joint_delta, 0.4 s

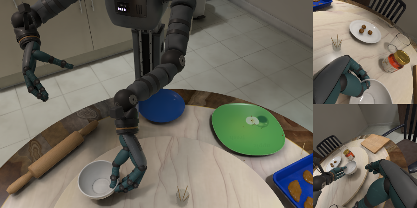R joints 43 50 -30 111 -110 56 -102, 508 -93 239, 8 87 -48, 97 -18 -18, 96, tips 15 -12 123, 21 106 124, 4 106 125, -13 107 122, -28 104 102. L joints 55 6 -29 52 -5 -64 125, 710 155 104, 71 -37 -61, -22 -93 30, 0, tips 14 -39 123, 18 -52 124, 4 -57 125, -13 -51 122, -28 -52 110. Torso joints 673. Camera 1016 344 745, -68 -19 -71, -27 96 0

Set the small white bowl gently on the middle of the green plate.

R501501501501501501501500 L403611526766541350492499t504476489i501514494m500509496r500500500l500500500
